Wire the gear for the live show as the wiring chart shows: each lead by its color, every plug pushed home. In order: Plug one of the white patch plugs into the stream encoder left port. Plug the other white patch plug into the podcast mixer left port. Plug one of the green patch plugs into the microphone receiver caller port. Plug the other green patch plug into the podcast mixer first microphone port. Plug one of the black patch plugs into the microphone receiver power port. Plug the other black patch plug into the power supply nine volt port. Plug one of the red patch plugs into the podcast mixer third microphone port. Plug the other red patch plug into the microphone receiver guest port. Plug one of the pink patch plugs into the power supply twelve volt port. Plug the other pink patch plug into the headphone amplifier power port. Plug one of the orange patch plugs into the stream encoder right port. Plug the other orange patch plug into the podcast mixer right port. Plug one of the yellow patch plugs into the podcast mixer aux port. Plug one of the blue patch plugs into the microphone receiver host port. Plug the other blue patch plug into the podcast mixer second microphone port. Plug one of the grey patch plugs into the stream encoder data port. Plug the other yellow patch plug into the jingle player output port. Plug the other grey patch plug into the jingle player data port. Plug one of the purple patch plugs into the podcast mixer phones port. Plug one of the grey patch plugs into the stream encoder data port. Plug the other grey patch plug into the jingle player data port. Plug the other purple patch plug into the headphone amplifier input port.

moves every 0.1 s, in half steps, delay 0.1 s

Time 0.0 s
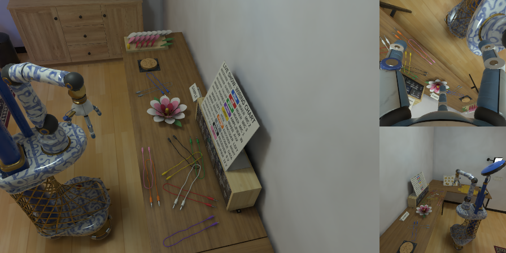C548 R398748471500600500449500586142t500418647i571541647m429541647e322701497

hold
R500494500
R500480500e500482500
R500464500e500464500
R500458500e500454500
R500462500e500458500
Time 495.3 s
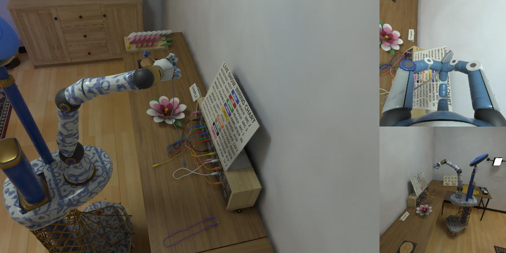C548 R499682494543535583585453476000t500490633i504502631m492506634e397690448

R522508413498516501500t500509494i491495493m511492490
R524508412500518500500
R522510413500518500500m511492491
R521516415498518501500
R522524419496518502500
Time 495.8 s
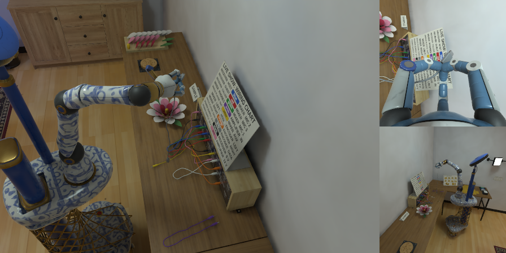C548 R505684470555536576581453464000t500490633i504502632m492506634e398691445

R525536425493520505500
R525548435492520508500
R522560449490520508500m512492490
R521568461489520511500t500510493i490494492m513491489
R520574470488520512500t500511492i488494491m514490488
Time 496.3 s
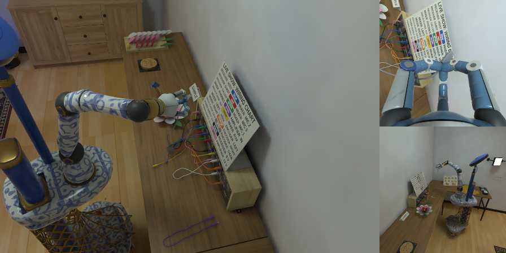C548 R511697453564543563576455453000t500490633i504502632m492506634e398691444

R521578474487520514500i488493490m515490487
R520578476488520514500
R520582476488520514500
R519584479488518514500
R519588479491516515500
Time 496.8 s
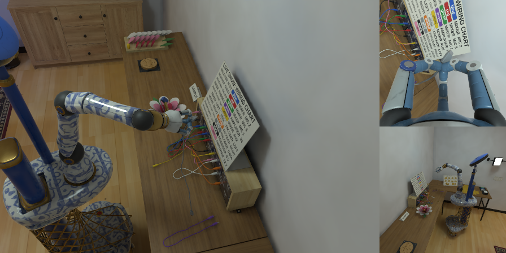C548 R516718445568557547572459445000t500490634i504502632m492506634e398691445

R521592483491516515500
R521596483491516515500
R520596485493516514500
R519596483493516514500
R520598485493516514500
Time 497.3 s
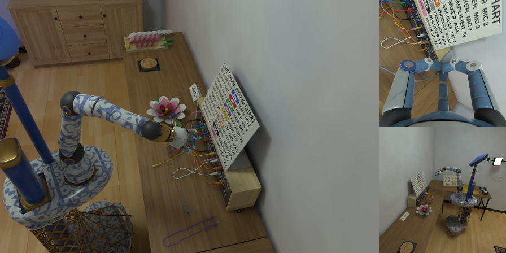C548 R522743440565568533569464437000t500490633i504502632m492506634e405692446

R522600484494516511500
R522600484495514509500
R519600483497514508500
R516602482500514504500
R516604482502514499500
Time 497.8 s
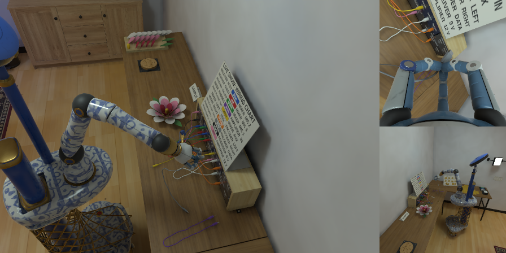C548 R527770436562575522564467430000t500490634i504502632m492506634e416697447

R517606484502512495500
R517606484501512493500
R515606485501512493500
R515606485503512492500e553538471
R521602487502510495500e556544474
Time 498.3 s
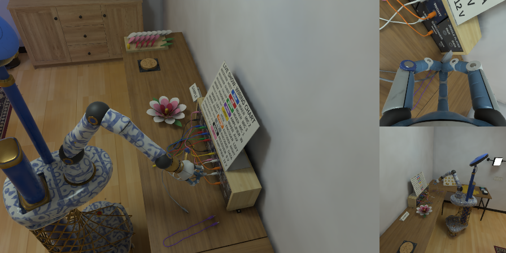C548 R532801431568572516553467422000t500490633i504502632m492506634e429705441

R527594491502508495500e560550483
R533586495500506496500e560554492
R539578499500504496500
R540568503
R541562504
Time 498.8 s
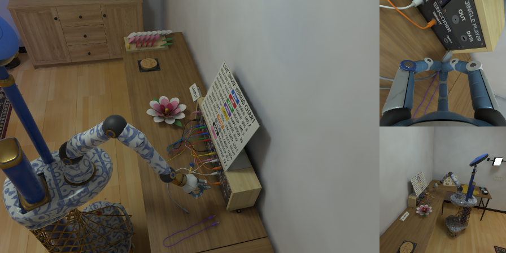C548 R539822430570570513549467420000t500490633i504502632m492506634e444719439

R544558506
R544558507
R544556507
R544554506
R536544504
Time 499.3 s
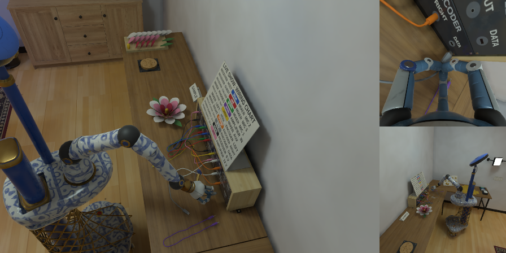C548 R550839432570570513549467420000t500490633i504502632m492506634e455735439

R528534504
R517516504
R507504501t500510493i489494492m513491489
Rt500509494i491495493m511492491
hold
